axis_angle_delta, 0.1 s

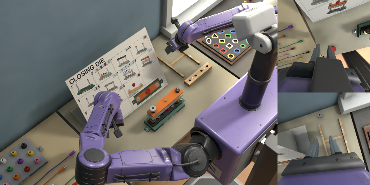R 575 -227 119, 47 -4 -88, -11 -99 -1, 36. L 428 263 132, 0 0 -100, -50 -87 0, 26. Base. Camera -234 704 1496, 43 -39 -81, -69 -72 -2

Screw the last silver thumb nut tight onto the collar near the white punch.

right position: 7.1 -2.6 -2.9; rotation: -0.08 -0.51 0.86 8.9
left position: 0.1 0.1 -0.1
base: 0.0 0.0 0.0
